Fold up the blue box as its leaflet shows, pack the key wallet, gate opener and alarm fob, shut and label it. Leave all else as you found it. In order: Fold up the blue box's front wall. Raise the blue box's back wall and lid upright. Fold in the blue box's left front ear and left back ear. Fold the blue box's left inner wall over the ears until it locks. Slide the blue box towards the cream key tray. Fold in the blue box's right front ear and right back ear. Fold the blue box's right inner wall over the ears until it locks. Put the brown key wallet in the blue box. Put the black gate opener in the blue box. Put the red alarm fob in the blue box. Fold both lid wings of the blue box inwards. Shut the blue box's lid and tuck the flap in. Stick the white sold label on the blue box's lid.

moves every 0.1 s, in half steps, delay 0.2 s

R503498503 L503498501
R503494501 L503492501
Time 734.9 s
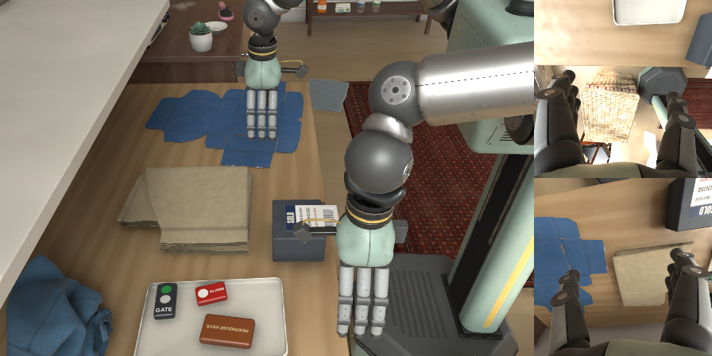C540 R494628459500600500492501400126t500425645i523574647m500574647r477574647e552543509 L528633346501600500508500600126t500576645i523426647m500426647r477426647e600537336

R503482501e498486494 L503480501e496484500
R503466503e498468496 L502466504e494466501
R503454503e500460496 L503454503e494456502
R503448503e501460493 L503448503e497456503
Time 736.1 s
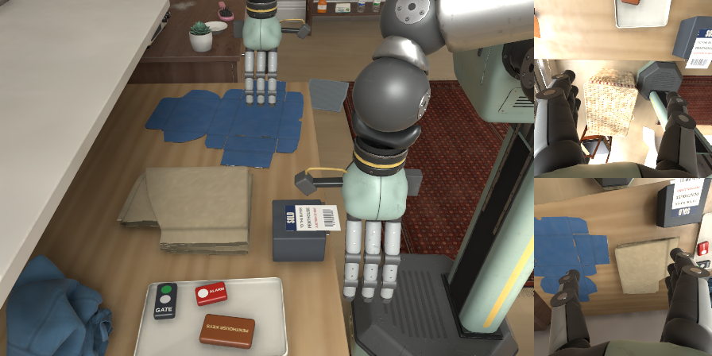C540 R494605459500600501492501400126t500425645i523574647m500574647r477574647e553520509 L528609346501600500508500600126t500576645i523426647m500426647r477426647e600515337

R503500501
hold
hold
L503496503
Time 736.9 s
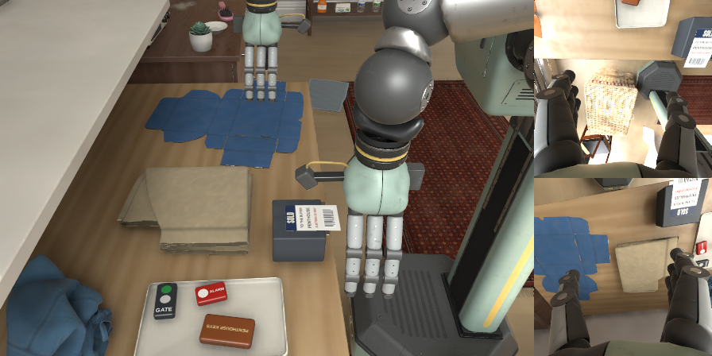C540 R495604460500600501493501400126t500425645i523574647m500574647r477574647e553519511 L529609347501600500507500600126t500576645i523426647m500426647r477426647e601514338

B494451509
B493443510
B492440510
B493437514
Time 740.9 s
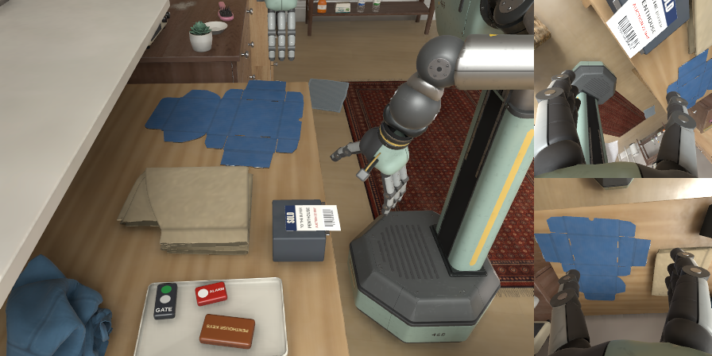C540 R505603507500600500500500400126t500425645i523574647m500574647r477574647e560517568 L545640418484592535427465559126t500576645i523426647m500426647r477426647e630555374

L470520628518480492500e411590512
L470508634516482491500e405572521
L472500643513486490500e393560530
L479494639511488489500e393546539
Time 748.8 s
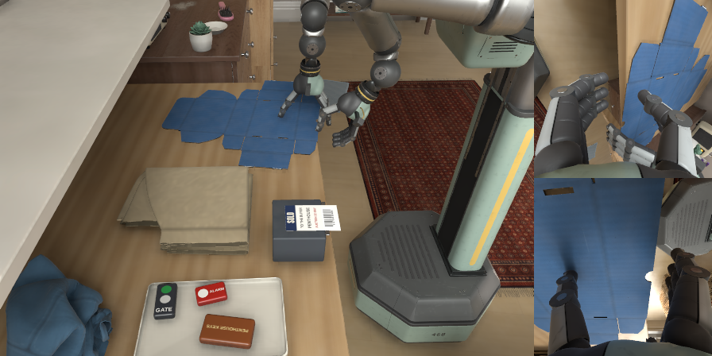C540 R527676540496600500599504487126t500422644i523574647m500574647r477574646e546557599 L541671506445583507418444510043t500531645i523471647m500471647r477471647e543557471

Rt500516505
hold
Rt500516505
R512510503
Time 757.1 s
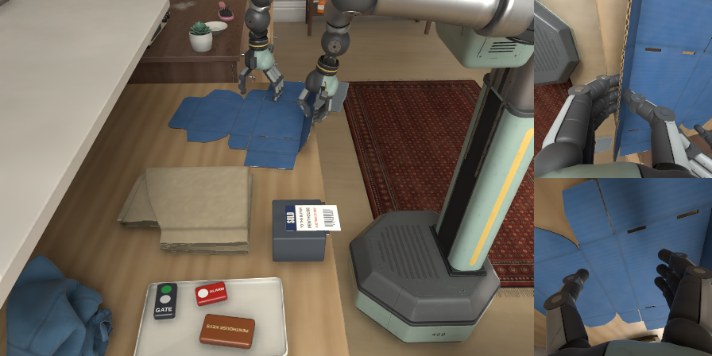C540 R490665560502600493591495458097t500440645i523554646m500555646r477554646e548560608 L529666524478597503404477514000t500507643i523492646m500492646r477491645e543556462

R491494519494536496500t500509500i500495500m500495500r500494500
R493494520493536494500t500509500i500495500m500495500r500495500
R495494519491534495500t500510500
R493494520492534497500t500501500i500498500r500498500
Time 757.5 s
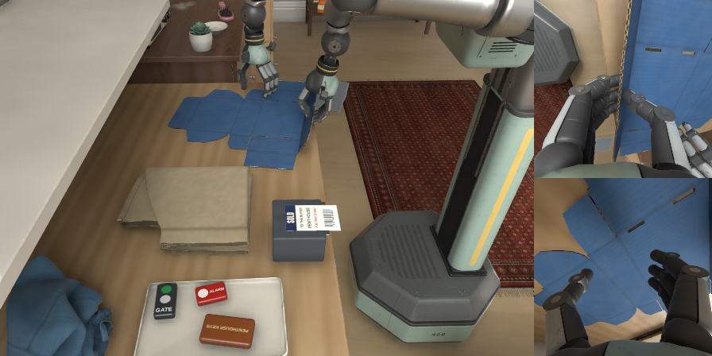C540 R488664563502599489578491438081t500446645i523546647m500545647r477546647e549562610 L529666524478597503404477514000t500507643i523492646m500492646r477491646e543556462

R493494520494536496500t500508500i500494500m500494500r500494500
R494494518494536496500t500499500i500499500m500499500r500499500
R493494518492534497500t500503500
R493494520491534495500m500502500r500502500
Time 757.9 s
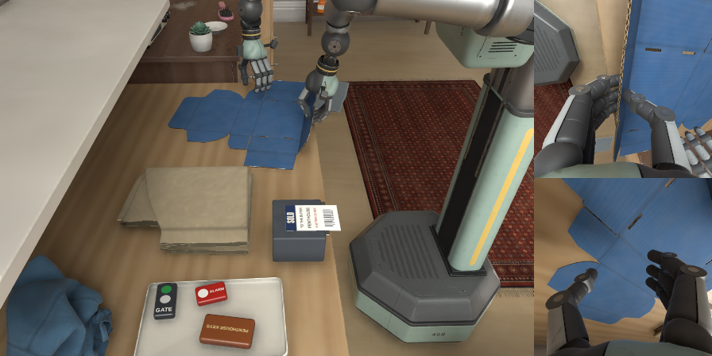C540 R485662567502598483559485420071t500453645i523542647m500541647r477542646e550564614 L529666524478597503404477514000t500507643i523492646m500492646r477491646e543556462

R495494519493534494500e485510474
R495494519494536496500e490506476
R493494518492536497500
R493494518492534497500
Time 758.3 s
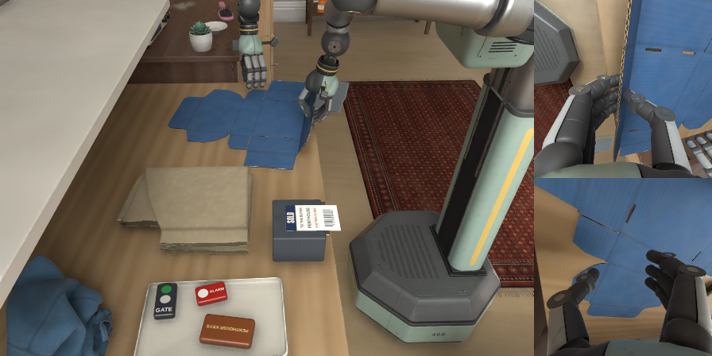C540 R482660571500597476532478408069t500455645i523541646m500541647r477541646e552566619 L529666524478597503404478514000t500507643i523492646m500492646r477491646e543556462

R495494519494534496500
R494494518492536497500
R494494518491534495500
R493494518491536495500
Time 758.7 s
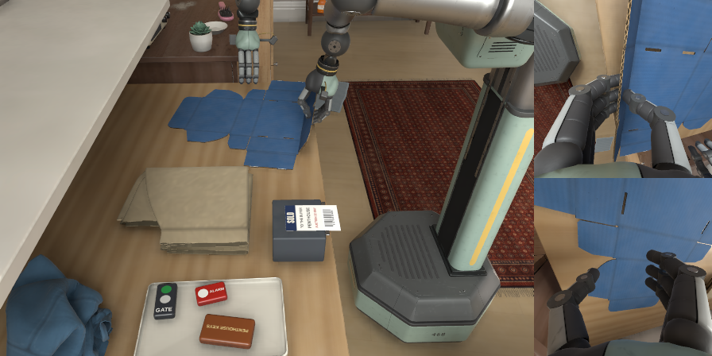C540 R479658574495596472506472404069t500455645i523541646m500541647r477542646e555568623 L529666524478597503404477514000t500507643i523492646m500492646r477491646e543556462

R494494518492534497500
R496498521490532498500
R496500521487526499500
R498508525479518502500
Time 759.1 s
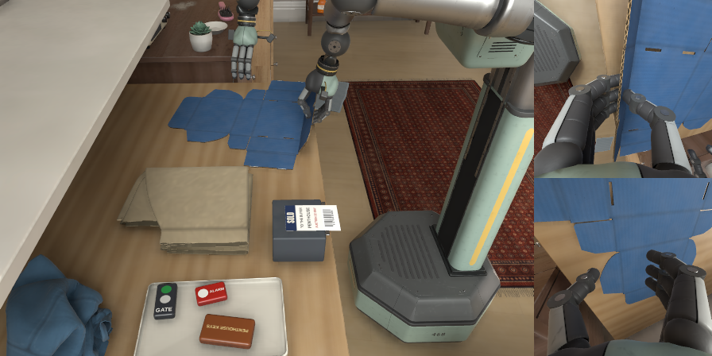C540 R477656578490594468479467408069t500455645i523541646m500541647r477542646e557570627 L529666524478597503404477514000t500507643i523492646m500492646r477491646e543556462

R501514528475510507500
R503518532470504511500
R503518532469502513500
R505512522480500509500
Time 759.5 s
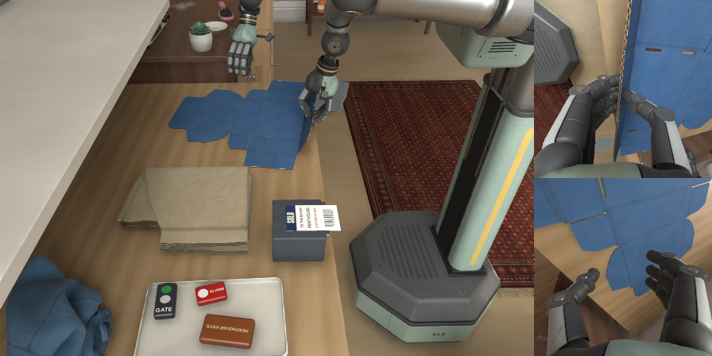C540 R475658583483588455470452418069t500455645i523541646m500541647r477542646e564576635 L529666524478597503404477514000t500507643i523492646m500492646r477491646e543556462

hold
hold
R504502498 Lt500486493i500510496r500509496
R503504501498500501500 L503500501502500499500
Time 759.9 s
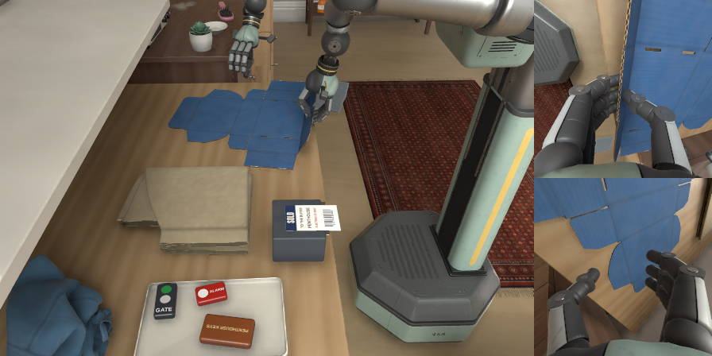C540 R475659586479580444472441424069t500455645i523541646m500541647r477542646e567579637 L529666524478597503404477514000t500507643i523492646m500492646r477491646e543556462

R502508506491502504500 L503492497510500498500e501498452
R501512508481502506500 L501482491519500498500e504500422
R499516509475502508500 L501478487521500498500e507506404
R499516507478502509500 L501480487523500497500e512510399
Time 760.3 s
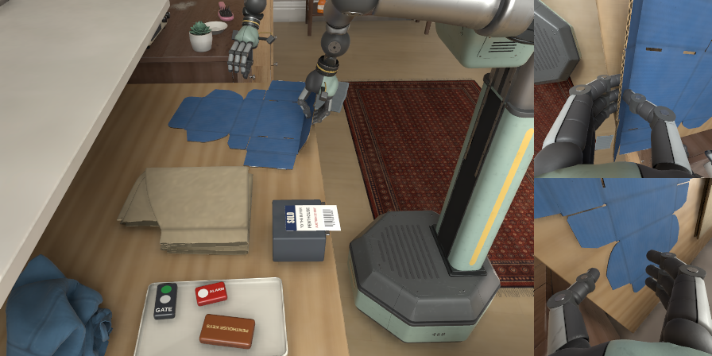C540 R475660586478579442473438426069t500455645i523541646m500541647r477542646e567580638 L529665523478597506403478514000t500507643i523493646m500492646r477491646e543555459

R502510506487500505500 L502480488524500496500
R504504505494500502500 L501480487524500494500i500507497r500511495
L501480487522500495500
R506502498 L500482489521500498500
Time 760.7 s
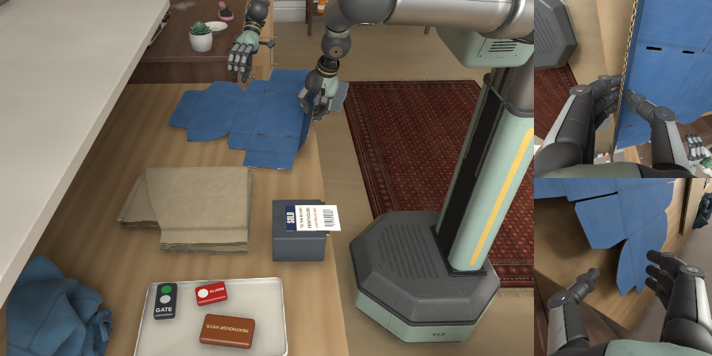C540 R474662587474568432476427437069t500455645i523541646m500541647r477542646e570586639 L528660520481595525403478509000t500507643i523494645m500492646r477490646e546555437

R500506478 L502490495514500498500
R496512456t500501500r500499500 L503496501
R496514445500498500500t500502499i500499500m500499500
R496510445500494500500t500506499i500496500m500496500r500496500
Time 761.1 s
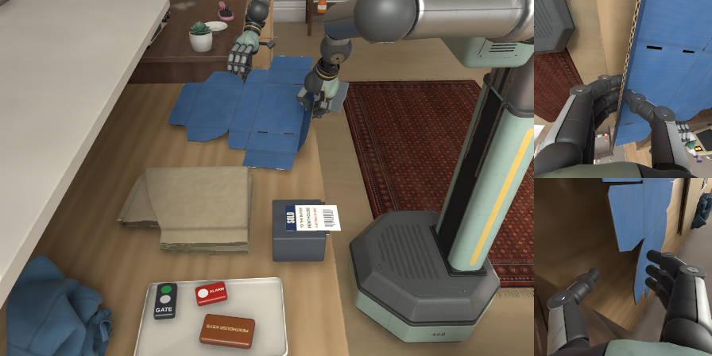C540 R473663585473568432476427437069t500455645i523541646m500541647r477542646e569586638 L528657517482592536403479507000t500507643i523494645m500492645r477490646e549557427

R498506444500492500500t500502500i500499500m500499500r500499500
R498502444500490500500t500504500i500497500m500497500r500497500 L503502503502500499500
R498502444500490500500t500501500i500499500m500499500r500499500
R498504449500492500500
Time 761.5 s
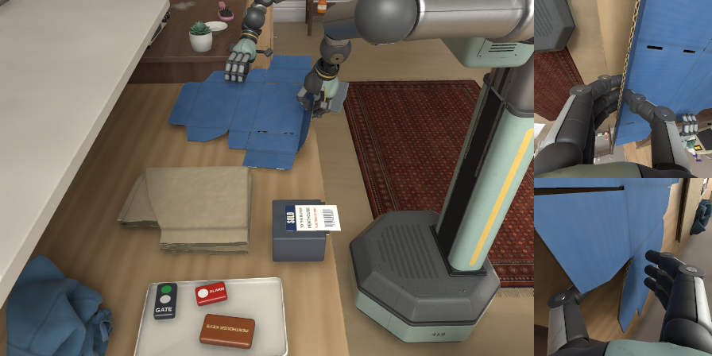C540 R472665571477568430478427435063t500459645i523539647m500540647r477540646e564588631 L528657518483592536402479507000t500507643i523494645m500492645r477490646e549557427

R502504469500494500500
R505502491 Lr500513494
Rt500499500
hold
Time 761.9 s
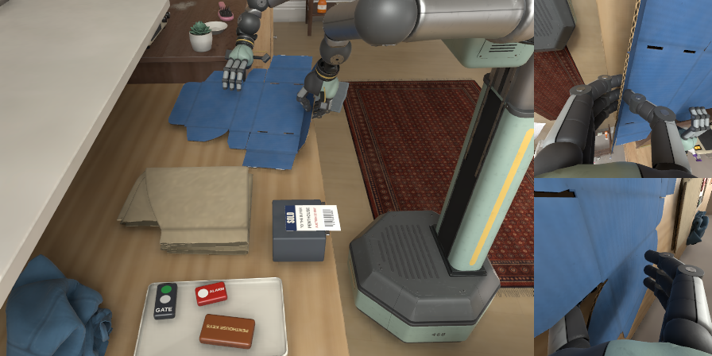C540 R470665562481568429482427434061t500460645i523539647m500539647r477539646e560588627 L528657517483592536402479507000t500507643i523494645m500492645r477490646e549557427

hold
hold
R506502499
R506502498
hold
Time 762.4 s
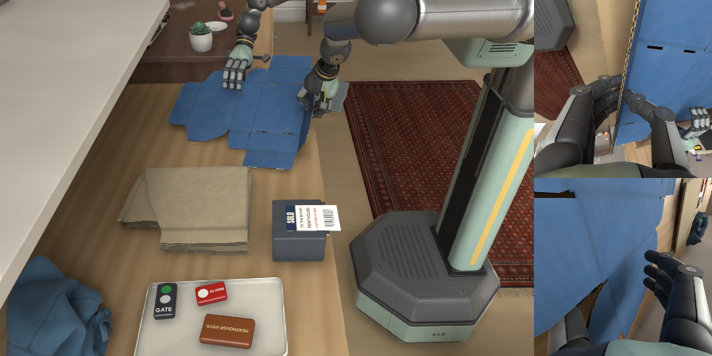C540 R470665562481568429482427434062t500459645i523539647m500539647r477539646e560588627 L528657518483592536402479507000t500507643i523494645m500492645r477490646e549557427

R506500499
hold
Lt500486493i500505498r500513493
R505502502t500501500 L503506507494500501500
R506504504t500506500i500497500m500497500r500497500 L505518517482500503500
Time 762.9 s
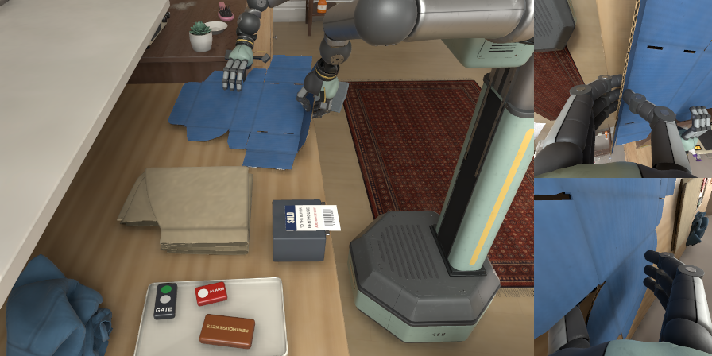C540 R471665562481568429482427434062t500459645i523539647m500539647r477539646e560589627 L528657518483592536402479507000t500507643i523494645m500492645r477490646e549557427

R507506506498500501500t500501500i500499500m500499500r500499500 L506528524473500503500
R508506508 L507530525469500504500
R507504506t500506500i500497500m500497500r500497500 L508528523469498504500t500493497i500503499m500504499r500506498
R507504501t500514498i500493499m500493499r500493499 L509528522469498504500t500501500i500501500m500501500r500499501
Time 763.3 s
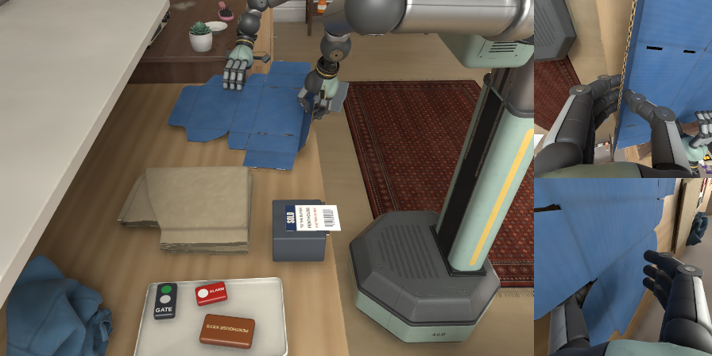C540 R471666563481568429482426435058t500462645i523537647m500537647r477537647e561589627 L528661520481596522403478510000t500507643i523493646m500492645r477491646e544556445

R507504501t500516497i500492499m500492499r500492499 L507522517476500504500i500501499m500499500e495508570
R506504504t500518495i500491498m500491498r500491498 L504510509t500501500i500501499r500499500e499502524
Rr500494499 Lt500501500i500501499m500499500r500498500
R506502499t500493502i500500501m500500501r500500501 Lt500501500i500500499
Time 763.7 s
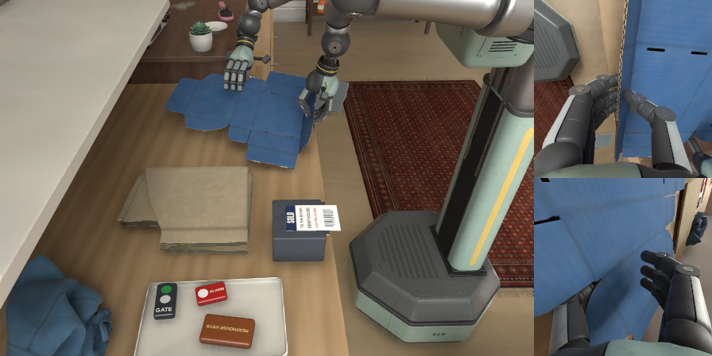C540 R471666563481568429483426435041t500473643i523531646m500531646r477531646e561589627 L529666524478597504404478514001t500509643i523491647m500490646r477490646e543555462

Rt500487505 Lt500506500i500496499m500495500r500495500
Rt500484505 Lt500512501i500490499m500491500r500491500
Rt500488503 Lt500512501i500489500
Li500493500
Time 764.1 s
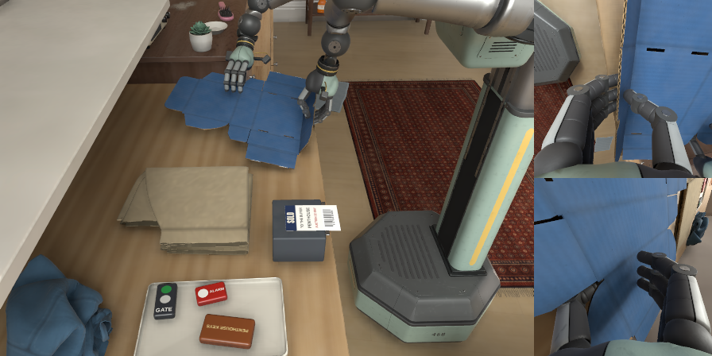C540 R471667563481568429483426435041t500471644i523530646m500530646r477529646e561589627 L529666523478597504404477514006t500511643i523489646m500488646r477487646e543555462

L511490500501500508500t500504501i500497501
Rt500499500 L524470496502500521500
Rt500501499 L535456496504502531500
Rt500503499 L540450496503502533500m500499500
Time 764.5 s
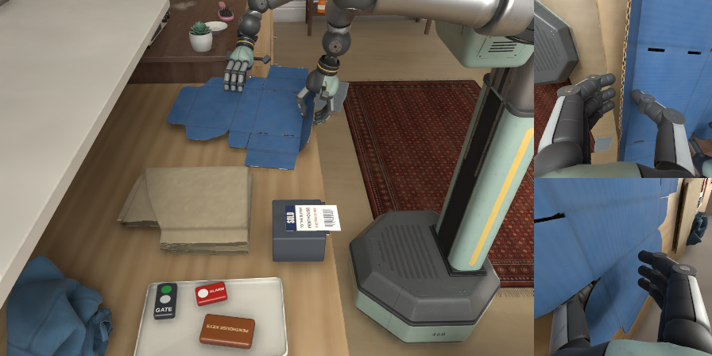C540 R471667564481568429482426435051t500462646i523530646m500530647r477530646e561589627 L530664523473596504405473514023t500521644i523480646m500481646r477480646e543553462

Rt500504499 L510458504501500523500
Rt500504499 L457472522501500506500
Rt500504499 L418482533499500492500t500499500
Rt500504499 L407484533497500488500t500496499i500502500m500502500r500502500
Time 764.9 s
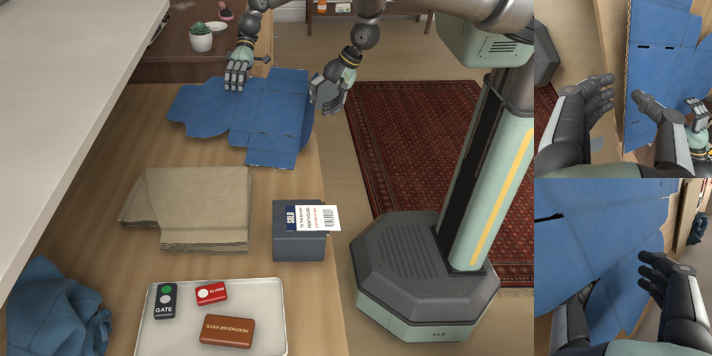C540 R471666564480568429483426435048t500465645i523530646m500530647r477530646e561589627 L533654523455589507412455514024t500521645i523480646m500480646r477480646e545547465

L418496537t500499500i500501500m500500501r500501500e497512493
Rt500503500 L437518542502500506500t500496499i500502500m500502500r500502500
L453544544502500514500t500501500i500500501m500500501r500500501
Rt500502500 L462562544502500521500i500499500m500500499
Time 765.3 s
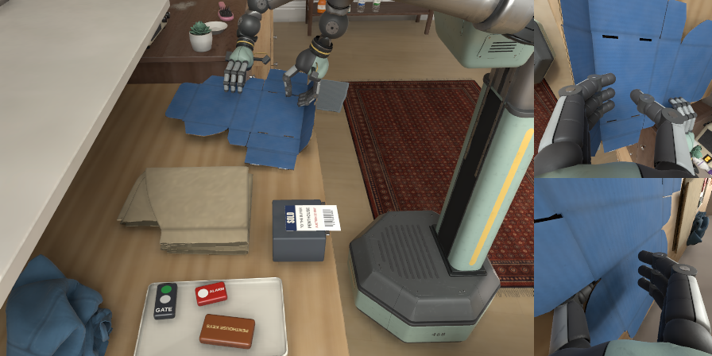C540 R471667563481568429482426435045t500468645i523530646m500530647r477530646e561589627 L513653531460592506410460514021t500520644i523481646m500481647r477481646e545549467

L472568540505500522500t500502501i500499500m500499500r500499500
L482564534503500516500
L489556526502500510500
L496550521
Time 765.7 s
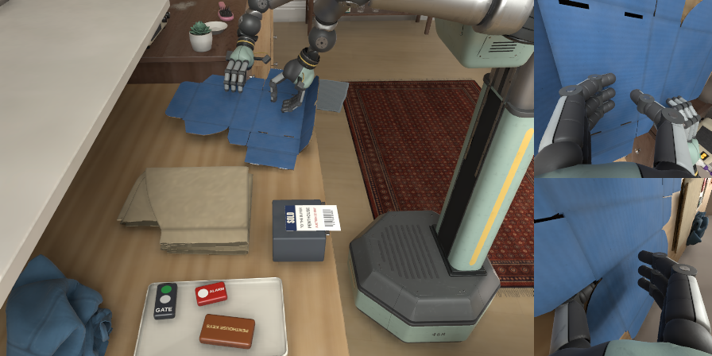C540 R471667564480568429482426435043t500469645i523530646m500530647r477530646e561589627 L505665539449585508416448513022t500520645i523481647m500481646r477481647e544561477

Rt500500501 L500538515
Rt500501500 L504526509m500498501
Li500496502m500496502r500496502
Li500495502m500495502r500495502
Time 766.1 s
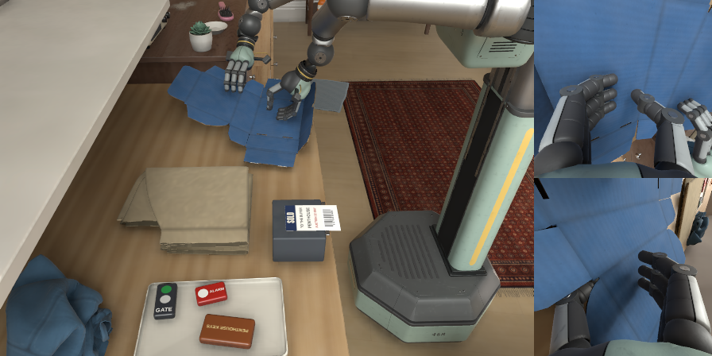C540 R471667564480568429483426435046t500467645i523530646m500530647r477530646e561590627 L503673542446584508417445513019t500521645i523484645m500485645r477484645e544566480

Li500494503m500493503r500494503
Li500493503r500493503
R506498498501500508500t500504499i500499500m500499500r500499500 Li500492503m500492503r500492503
R506498499503498523500t500509498i500497499m500496499r500497499 L505512507i500491503m500491503r500491503
